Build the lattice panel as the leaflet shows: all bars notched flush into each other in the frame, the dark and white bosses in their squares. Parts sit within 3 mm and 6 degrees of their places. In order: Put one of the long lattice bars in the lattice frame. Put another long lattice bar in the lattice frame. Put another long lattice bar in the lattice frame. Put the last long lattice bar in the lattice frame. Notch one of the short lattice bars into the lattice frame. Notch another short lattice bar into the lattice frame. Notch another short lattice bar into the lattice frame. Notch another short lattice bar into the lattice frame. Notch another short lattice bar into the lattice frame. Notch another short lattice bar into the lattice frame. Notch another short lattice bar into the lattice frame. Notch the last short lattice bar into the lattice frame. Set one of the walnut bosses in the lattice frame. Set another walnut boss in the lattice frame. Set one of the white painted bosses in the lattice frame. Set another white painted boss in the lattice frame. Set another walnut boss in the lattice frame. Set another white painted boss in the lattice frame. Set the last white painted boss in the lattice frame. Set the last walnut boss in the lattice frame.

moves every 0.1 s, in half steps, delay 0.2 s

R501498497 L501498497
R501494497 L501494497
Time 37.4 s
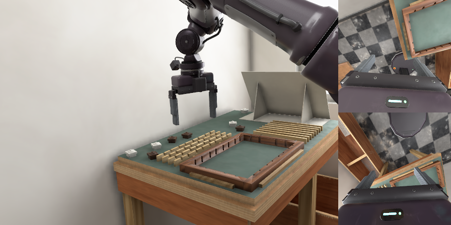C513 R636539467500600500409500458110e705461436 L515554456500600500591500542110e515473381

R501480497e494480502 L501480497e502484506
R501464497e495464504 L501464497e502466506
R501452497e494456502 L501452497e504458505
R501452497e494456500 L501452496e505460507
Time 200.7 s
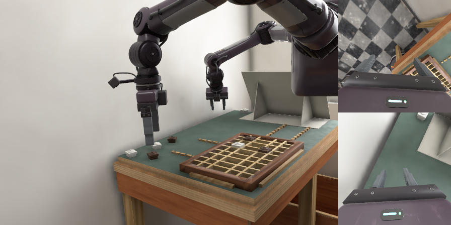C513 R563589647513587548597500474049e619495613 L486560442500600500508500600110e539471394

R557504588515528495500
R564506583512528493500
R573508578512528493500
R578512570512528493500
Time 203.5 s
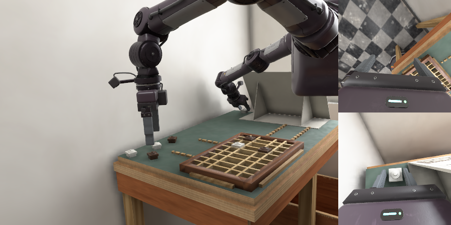C513 R611605697554570548567499426045e605525604 L486560442501600500508500600110e539471394

R502496495500500500490e495502498
R502494495500500500490e492502496
R500492489e505484507
R493482486e517464517
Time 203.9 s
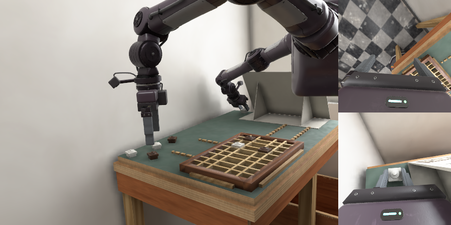C513 R610605697554569548567500426037e606525604 L486560442500600500508500600110e539471394

R484476474e515460518
R469474460e509462512
R454474449e495468504
R443472442498500501500
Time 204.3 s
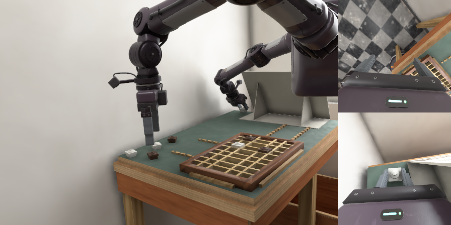C513 R608602694554569548567500426037e609519608 L486560442501600500508500600110e539471394

R438466435491500510500
R438462429485500518500
R440468422483498519500
R437478412485498516500e496460501
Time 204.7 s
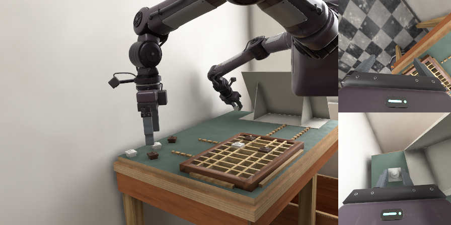C513 R596596682551572547567500426037e611510610 L486560442501600500508500600110e539471394

R438484405486500514500e480456497
R443486401487500511500e478458491 Le495498508
R451490399490498508500e475462490
R456492397492498507500e477468489
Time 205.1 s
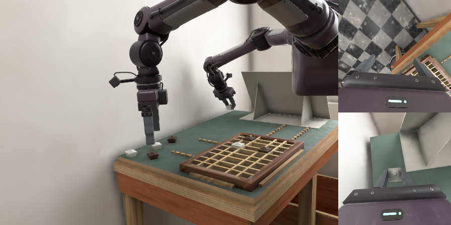C513 R582591664541583539568500427037e613500612 L486560442500600500508500600110e539471394

R462492395492500507500e472470487
R468492394494500506500e467474484
R472494393e468474482
R479496393496498501500e460480478
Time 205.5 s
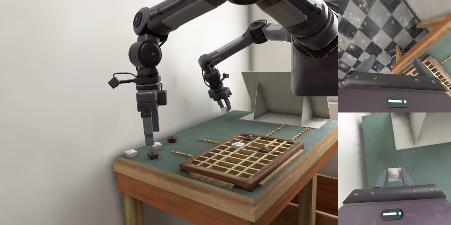C513 R571589641535587534569500428037e610492610 L486560442501600500508500600110e539471394

R484496391e457482475
R492498390500500500500e454484472
R501498391501498497500e450484467
R506498392501498497500e441476455
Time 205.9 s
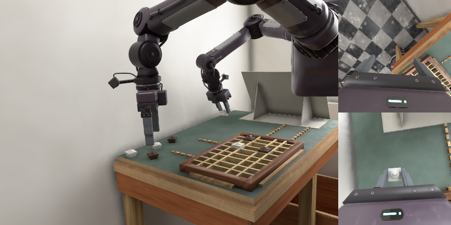C513 R566588617534588532570500429037e603486606 L486560442501600500508500600110e539471394

R510500392503500497500e434466441
R516500392504500494500e433468431
R525502393504498494500e436480427
R531502397506498494500e443484429
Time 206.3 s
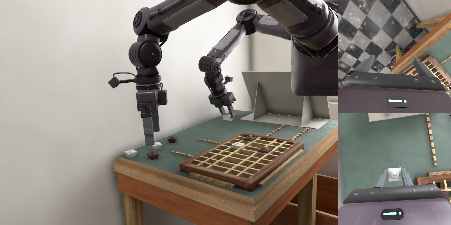C513 R566588593535587535571500429037e591480596 L486560442500600500508500600110e539471394

R536502400506500494500e444488420
R543504400507500491500e446502420
R548506402507498491500e451508416
R552508407507498491500e456514414
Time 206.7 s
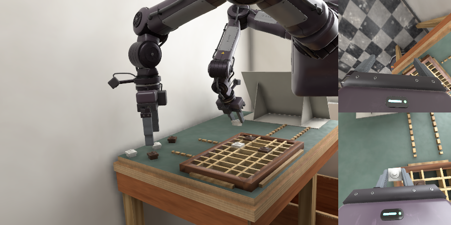C513 R573589570539583540572500430037e578476580 L486560442501600500508500600110e539471394

R557508409509500490500e462514405
R562510412509500490500e467528414
R566514417509498490500e471546425
R565518426509498490500e477554430
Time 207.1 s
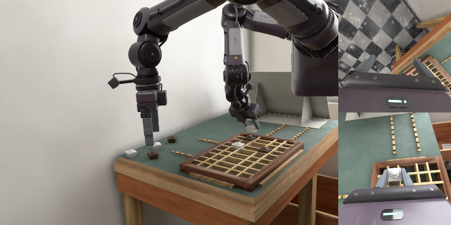C513 R584590548544577546572500431037e568478560 L486560442501600500508500600110e539471394

R552522445508500493500e485548440
R535522466505500496500
R518514485501500497500
hold
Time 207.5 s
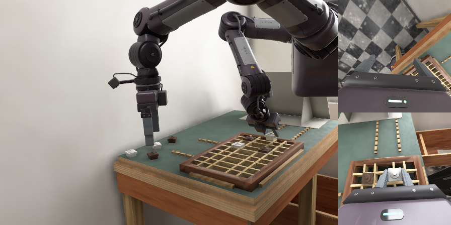C513 R597594532548570552573500432037e563489544 L486560442501600500508500600110e539471394

R503500503
hold
hold
hold
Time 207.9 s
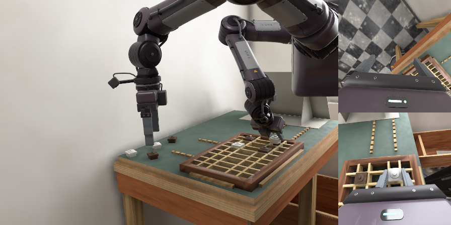C513 R599596530549569553573500432037e563491542 L486560442501600500508500600110e539471394

hold
R503500503
hold
hold
hold
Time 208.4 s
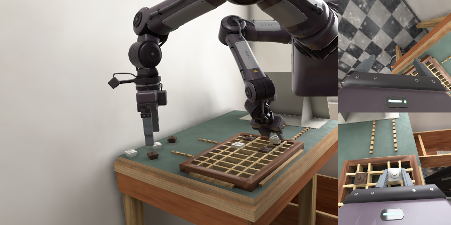C513 R599596530549569553573500432037e563491542 L486560442501600500508500600110e539471394

R503504501
R503510501
R503512501
R503512501
R503516501
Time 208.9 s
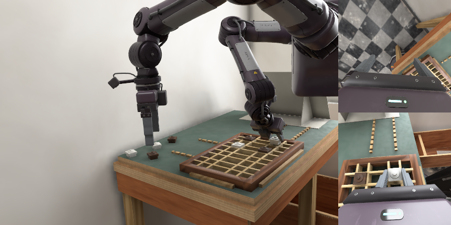C513 R599598530549569553573500432037e562492542 L486560442501600500508500600110e539471394

R503520501
R503512501
hold
hold
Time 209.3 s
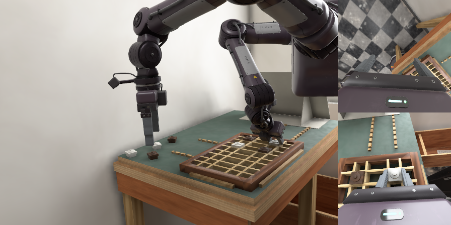C513 R599601530549569553573500432037e562495541 L486560442501600500508500600110e539471394

R503502501500500500512
hold
hold
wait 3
R503488501
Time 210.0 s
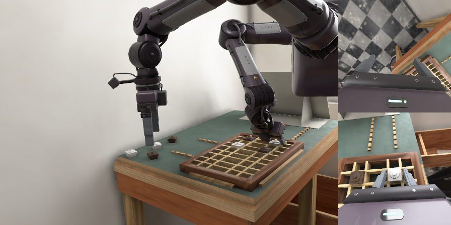C513 R599601530549569553573500432049e562495541 L486560442501600500508500600110e539471394

R503468501
R498454511497500503500
R493450532492500507500
R485454559489500510500
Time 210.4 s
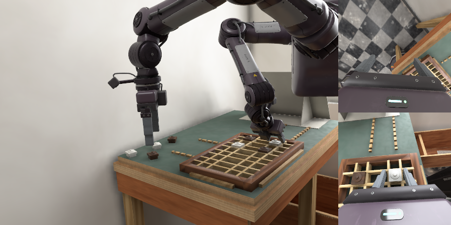C513 R599598530549569553573500432049e562493542 L486560442501600500508500600110e539471394

R479464582488500513500
R474474594486500514500e547432596
R472480595486500514500e557436594
R471484596486500514500e566446589
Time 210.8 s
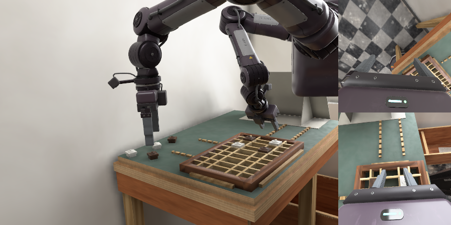C513 R595588542544576547573500432049e567480559 L486560442501600500508500600110e539471394

R471486597486500514500e575454584
R471488597486500514500e586470590
R469490598486500514500e595494598
R470490600488500513500e600514596
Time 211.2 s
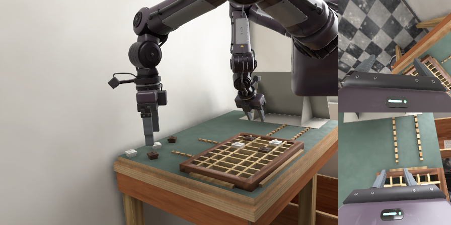C513 R588585564536585538573500432049e582467580 L486560442501600500508500600110e539471394

R472492599488500513500e599518579
R472492599486500514500e598524565
R471492597486500516500e594532555
R473492597488500515500e581536543
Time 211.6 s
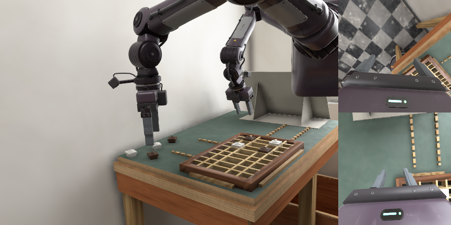C513 R581583586527592527573499432049e605468600 L486560442501600500508500600110e539471394

R470490594488498513500e564534530
R474490582490498512500e548536521
R482492562493500509500e533532516
R490496538496500506500e516522509
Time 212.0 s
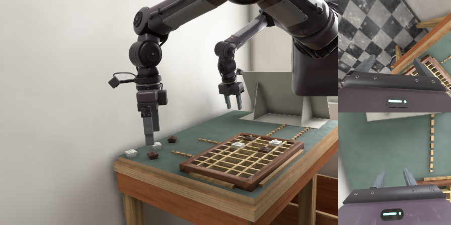C513 R574581607517597517573499432049e624475610 L486560442500600500508500600110e539471394

R497498514
hold
hold
hold
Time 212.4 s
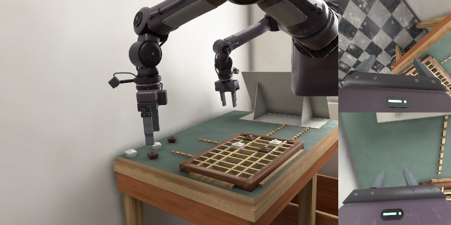C513 R571580617512598513573500432049e629480613 L486560442500600500508500600110e539471394

hold
hold
R501498497
hold
hold
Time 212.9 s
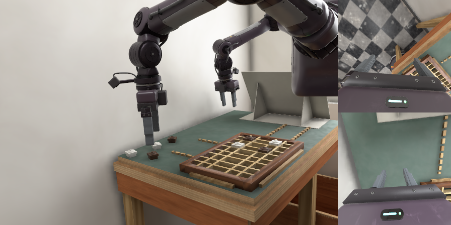C513 R571580617512598513573500432049e629480613 L486560442500600500508500600110e539471394

hold
B500500503
B498501513
B496503528
B495504543
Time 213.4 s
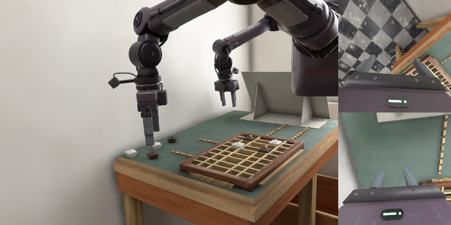C513 R571580616512598513573500432049e629480612 L486560442500600500508500600110e539471394

R504494492500500500500 B494504554
R502496495 B493505562
B492506568
B491506571
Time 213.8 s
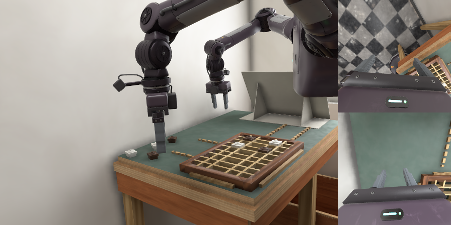C513 R556580606511598514581500441049e615480609 L493560423501600500496500600110e552471381

B491505570
B492505565
B493504559
B494504549
